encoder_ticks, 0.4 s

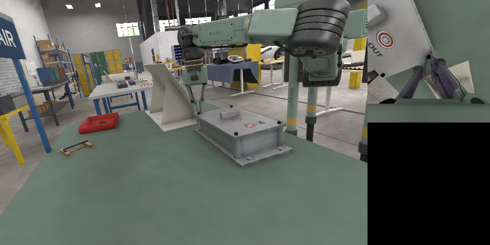R joints -20 110 78 110 68 94 -137, 572 -278 953, 0 0 -100, 70 -71 0, 8. Torso joints 614. Base. Camera 1070 247 1139, -60 -74 -30, -75 65 -12
1821,3295,2936,3295,2819,3118,490,8,614,0,0,2048

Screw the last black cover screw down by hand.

1829,3224,2888,3302,2859,3185,1096,0,614,0,0,2048
